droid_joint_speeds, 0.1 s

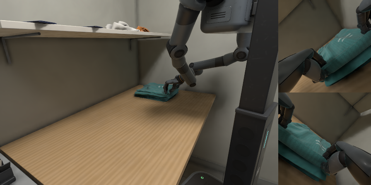R joints -5 19 -8 82 51 -22 -38, 538 -288 877, 32 11 -94, 90 28 34, 3, tips 17 40 122, 25 59 124, 6 59 124, -13 55 122. L joints 39 -7 -103 47 -4 -75 127, 480 -103 876, 26 9 -96, -92 -28 -28, 4, tips 17 -38 123, 24 -58 125, 6 -58 124, -13 -54 122. Torso joints 908. Base. Camera -261 826 1251, 73 -61 -31, -65 -76 -3

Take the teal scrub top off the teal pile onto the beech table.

[-0.02, -0.16, 0.20, 0.17, -0.09, -0.18, -0.10, 0.99, 0.000, 0.000, 0.000, 0.000, 0.000, 0.000, 0.000, 0.000, 0.000, 0.000, 0.000, 0.000, 0.09, 0.15, 0.10, 0.31, -0.02, -0.15, -0.08, 1.00, 0.000, 0.000, 0.000, 0.000, 0.000, 0.000, 0.000, 0.000, 0.000, 0.000, 0.000, 0.000, -0.002, 0.000, 0.000, 0.00]
